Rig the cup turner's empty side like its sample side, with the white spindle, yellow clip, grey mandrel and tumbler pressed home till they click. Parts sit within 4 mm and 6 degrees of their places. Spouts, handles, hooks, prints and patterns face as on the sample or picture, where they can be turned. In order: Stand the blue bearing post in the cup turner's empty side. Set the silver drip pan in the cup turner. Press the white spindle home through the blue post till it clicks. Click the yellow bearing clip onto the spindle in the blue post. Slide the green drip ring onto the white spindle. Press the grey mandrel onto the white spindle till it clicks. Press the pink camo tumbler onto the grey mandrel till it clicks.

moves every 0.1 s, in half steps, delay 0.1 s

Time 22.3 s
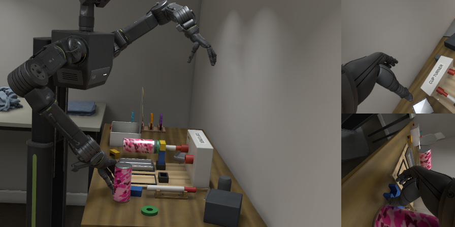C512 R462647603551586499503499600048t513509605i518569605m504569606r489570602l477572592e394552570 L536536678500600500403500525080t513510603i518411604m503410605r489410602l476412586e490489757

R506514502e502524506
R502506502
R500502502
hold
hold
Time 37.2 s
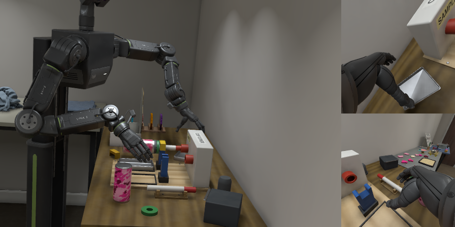C512 R489622618556581519544491410061t513502604i518576605m504575605r489576602l476577591e382598607 L534626716500600500404500527080t513521598i518401598m503400599r489400596l476403578e496539785

R508500475484462521500 L493582517
R508498477484462521500 L497554508
R510498479485462519500 L498528504
R510498479485460517500
R511498481485460517500e530442443
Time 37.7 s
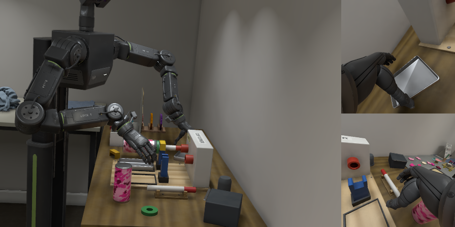C512 R491622613535591522569490428061t513502604i518576605m504575605r489576602l476577591e388588591 L533641719500600500404500527080t513521598i518401598m503400599r489400596l476403578e496549783

R511498481485460515500
R511498481485458515500
R513498481487458513500
R513496481487458511500
R513496483487458511500
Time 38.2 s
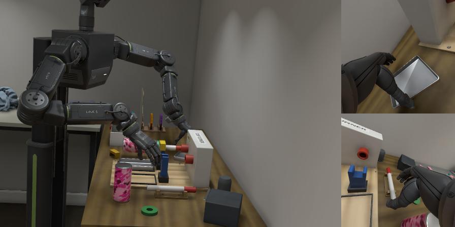C512 R493623609517596520589493455061t513502604i518576605m504575605r489576602l477577591e394576580 L533641719500600500404500527080t513521598i518401598m503400599r489400596l476403578e496549783

R513496483487458509500
R513496483487456509500
R513496483489456507500
R513494481489456507500
R515494481488456505500
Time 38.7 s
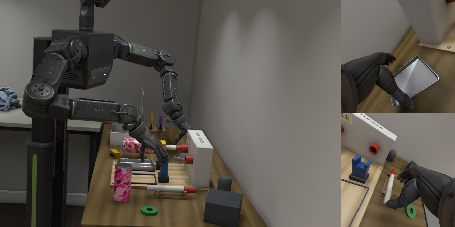C512 R496622604505599513599497488061t513502604i518576605m504575605r489576602l477577591e400569575 L533641719500600500404500527080t513521598i518401598m503400599r489400596l476403578e496549783

R515494481488456503500
R515494481488456501500
R515492481488456501500
R516492479490456499500
R516492479492458499500
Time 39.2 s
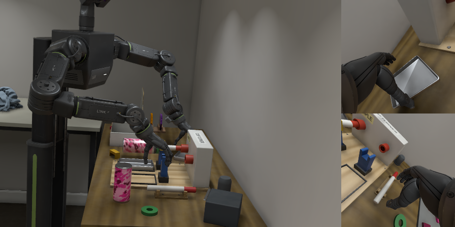C512 R499621600499600505598500522061t513502604i518576605m504575605r489576602l477577591e405565574 L533641719500600500404500527080t513521598i518401598m503400599r489400596l476403578e496549783

R515492481494464498500
R511494485494474498500
R507494491496484498500
hold
hold
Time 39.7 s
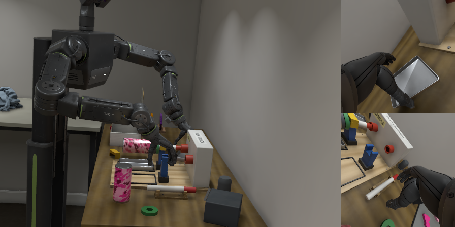C512 R502620596499600501590500543061t513502604i518576605m504575605r489576602l477577591e409565574 L533641719500600500404500527080t513521598i518401598m503400599r489400596l476403578e496549783

hold
hold
hold
L496500502
L496498502
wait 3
L498506502t500497501i500502501m500503502r500503502l500503502
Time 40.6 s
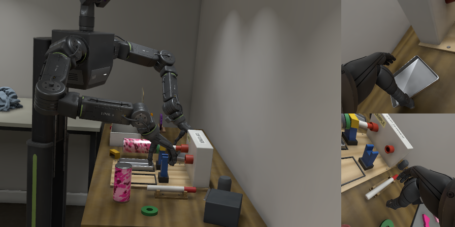C512 R502620596500600501590500543061t513502604i518576605m504575605r489576602l477577591e410565574 L533641719500600500404500527080t513521598i518401598m503400599r489400596l476403578e496549783

L498514502t500495502i500504503m500505503r500505503l500504504
L498526502t500496502
L500536500t500499501i500499500m500501500
L500540500t500494502i500502500m500501500
L500538502t500499500
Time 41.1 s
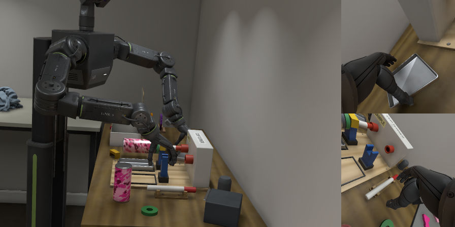C512 R502620596500600501590500543061t513502604i518576605m504575605r489576602l477577591e410565574 L533645719500600500404500527080t513517600i518404600m503405602r489404599l476407582e496552782

L498528502t500497501i500505503m500502501
L498518502t500503499i500499500m500500501
Lt500497501i500499499
Lt500502499i500499499m500499500
hold
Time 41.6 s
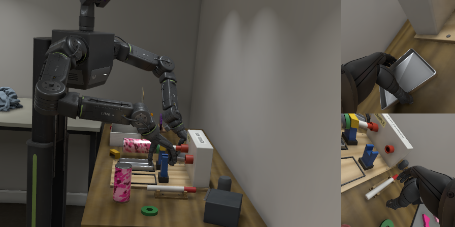C512 R502620596500600501590500543061t513502604i518576605m504575605r489576602l477577591e410565574 L533651719500600500404500527080t513514601i518406601m503405602r490405599l476407582e496556780

hold
Lt500496503i500503502m500506503r500505503l500505503
Lt500490505i500508505m500512503r500511503l500509506
Lt500489504i500510504m500512502r500512502l500509506
Lt500499500i500501500m500499500r500504501l500505503
Lt500490503i500501500m500499500l501500500
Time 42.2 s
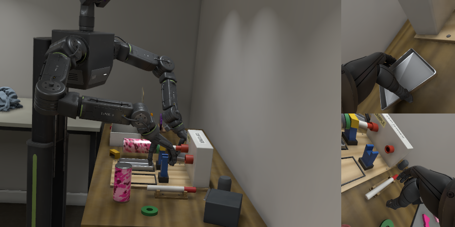C512 R502620596500600501590500543061t513502604i518576605m504575605r489576602l477577591e410565574 L533651719500600500404500527080t513513602i518410604m503412605r489412601l476415587e496556780

Lt499480504i500504501m500501500r500500501l500498499
Lt500475505i500509503m500505501r500503501
Lt499478504m500506501
Lt499476504i500514505m500510502l500502501
Lm500510501r501505501
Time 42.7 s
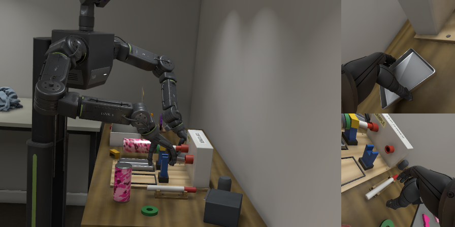C512 R502620596500600501590500543061t513502604i518576605m504575605r489576602l477577591e410565574 L533651719500600500404500527080t513510603i518409603m503410605r489410602l476415587e496556780

hold
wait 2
L496494500
L496486500e506486498
L498464500502502500500e504476506
L496442500502506500500e496472522
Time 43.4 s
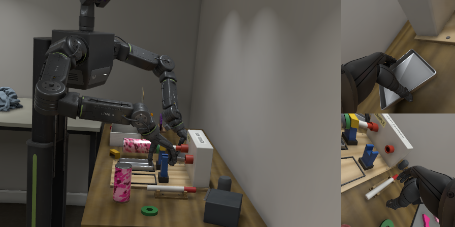C512 R503620596500600501590500543061t513502604i518576605m504575605r489576602l477577591e410565574 L533650719500600500404500527080t512511603i518409604m503411605r490411602l477417588e496555780

L488418495502512502500i499512503m501508501
L477402488502518504500
L462394475502524506500
L447396462504528506500
L432406451505532508500e508442495
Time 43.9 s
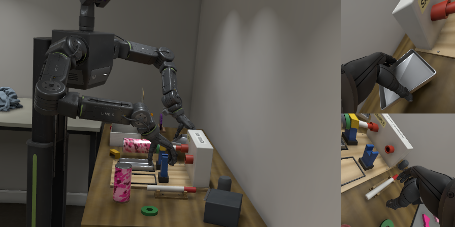C512 R502620596500600501590500543061t513502604i518576605m504575605r489576602l477577591e409565574 L529630716498600502408498538080t512511603i518410604m503411605r490411602l476417588e495545787

L421416442505536508500e513446485
L416430432503538508500e520454472
L412440425502540506500e523462460
L411450419500542506500e528470444
L411458415500544504500e531472431
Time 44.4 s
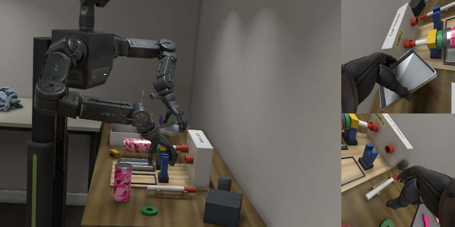C512 R502620596500600501590500543061t513502604i518576605m504575605r489576602l477577591e410565574 L511613702495600506422492562080t512511603i518410604m503411605r490411602l476417588e497534784

L414464409500544504500
L418470404498544502500
L422478400496544502500
L426484398496542500500e524492396
L431490393494542500500e517494386
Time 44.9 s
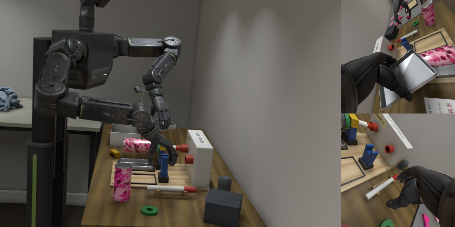C512 R502620595500600501590500543061t513502604i518576605m504575605r489576602l477577591e410565574 L495607683495600507445491583080t512511603i518410604m503411605r490411602l477417588e504530766

L435496389494540498500
L443506386494538498500
L453514385492536499500
L463528387492534499500e489528391
L473542390492530499500e484534395
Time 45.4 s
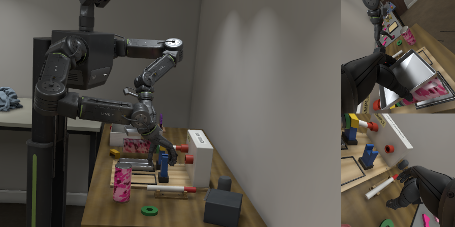C512 R502620595500600501590500543061t513502604i518576605m504575605r489576602l477577591e410566574 L481608655498600505475495597080t512511603i518410604m503411605r490411602l476417588e507531740

L484562399492524497500e478548405
L493582410492518497500e476578426
L498600430494512498500e474604450
L502610450e470626474
L504608472e465632491
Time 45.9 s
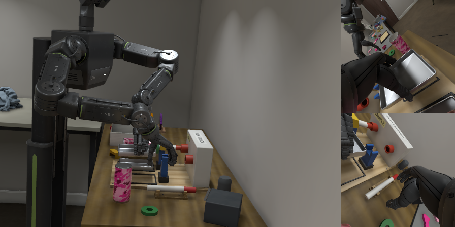C512 R502620595500600501590500543061t513502604i518576605m504575605r489576602l477577591e410565574 L478624634500600501491499600080t512511603i518410604m503411605r490411602l476417588e502544721

L505598486e464618505
L504576496e469592509
L502554502e477562508
L500532504e485540507
L498518504e488526505
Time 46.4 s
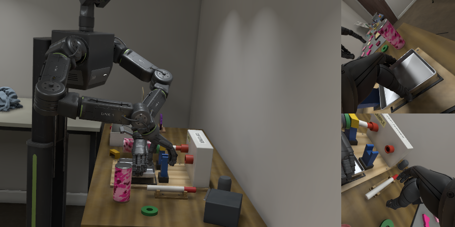C512 R502620595500600501590500543061t513502604i518576605m504575605r489576602l477577591e410566574 L479642631500600501491499600080t512511603i518410604m503411605r490411602l476417588e495566720

L500508504
hold
hold
L498500502
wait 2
Li499510503m500509501r500505501
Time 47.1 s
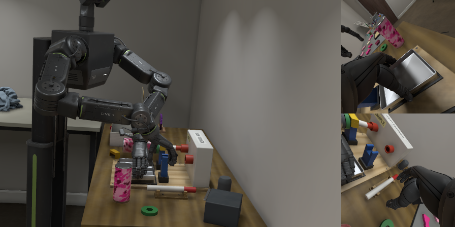C512 R502620595500600501590500543061t513502604i518576605m504575605r489576602l477577591e410565574 L479644631500600501491499600080t512511603i518410604m503411605r490411602l476417588e494570721

hold
hold
L500498504500500502500
L504500504498500506500
L506502504498500506500
L504506502
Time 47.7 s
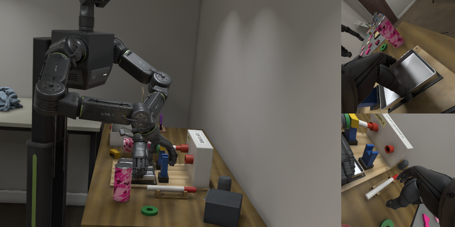C512 R502620595500600501590500543061t513502604i518576605m504575605r489576602l477577591e410565574 L479644631499600501491499600080t512510603i517409603m503411605r489411602l476417588e494570721

L500508502500500502500
L496510502
L498510502
L498510502
L498506502t498476504e492516503
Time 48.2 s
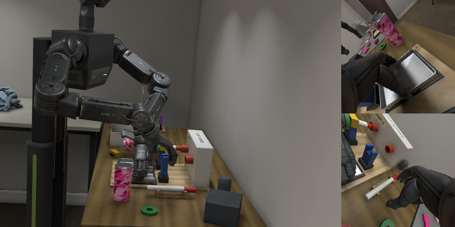C512 R502620595500600501590500543061t513502604i518576605m504575605r489576602l477577591e410565574 L480646631496600500491499600080t512510603i517409603m503411605r489411602l476417588e494570721

L498502502e494512502
Le496506500
hold
hold
hold
